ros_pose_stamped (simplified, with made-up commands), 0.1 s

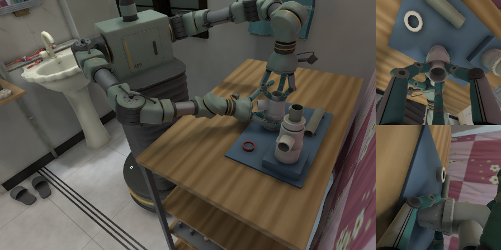R 571 275 843, 42 86 -30, 60 -1 80, 111, tips 0 -3 144, 96 55 128, -66 39 148. L 605 260 949, 1 -1 -100, 100 -8 1, 35, tips 0 24 146, 22 -14 146, -23 -13 146. Base. Camera 1053 -327 1399, -69 36 -63, 53 84 -10
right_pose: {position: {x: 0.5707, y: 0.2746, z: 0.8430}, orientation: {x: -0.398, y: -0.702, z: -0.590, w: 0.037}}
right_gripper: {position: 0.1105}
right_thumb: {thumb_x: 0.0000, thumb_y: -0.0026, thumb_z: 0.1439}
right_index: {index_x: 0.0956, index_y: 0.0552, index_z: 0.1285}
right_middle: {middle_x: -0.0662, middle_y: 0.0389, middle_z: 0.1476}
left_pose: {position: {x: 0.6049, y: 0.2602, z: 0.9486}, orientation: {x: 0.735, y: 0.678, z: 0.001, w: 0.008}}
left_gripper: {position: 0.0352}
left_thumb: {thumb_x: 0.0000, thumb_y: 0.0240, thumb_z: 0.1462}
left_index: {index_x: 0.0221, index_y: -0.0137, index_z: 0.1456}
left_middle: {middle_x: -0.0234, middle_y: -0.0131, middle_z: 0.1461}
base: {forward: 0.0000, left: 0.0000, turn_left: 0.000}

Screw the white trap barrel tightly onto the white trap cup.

right_pose: {position: {x: 0.5710, y: 0.2744, z: 0.8428}, orientation: {x: -0.398, y: -0.702, z: -0.590, w: 0.038}}
right_gripper: {position: 0.0954}
right_thumb: {thumb_x: 0.0000, thumb_y: 0.0028, thumb_z: 0.1408}
right_index: {index_x: 0.0968, index_y: 0.0557, index_z: 0.1268}
right_middle: {middle_x: -0.0509, middle_y: 0.0294, middle_z: 0.1515}
left_pose: {position: {x: 0.6043, y: 0.2599, z: 0.9477}, orientation: {x: 0.893, y: 0.450, z: 0.000, w: 0.005}}
left_gripper: {position: 0.0206}
left_thumb: {thumb_x: -0.0010, thumb_y: 0.0017, thumb_z: 0.1359}
left_index: {index_x: -0.0078, index_y: 0.0021, index_z: 0.1268}
left_middle: {middle_x: 0.0091, middle_y: 0.0024, middle_z: 0.1262}
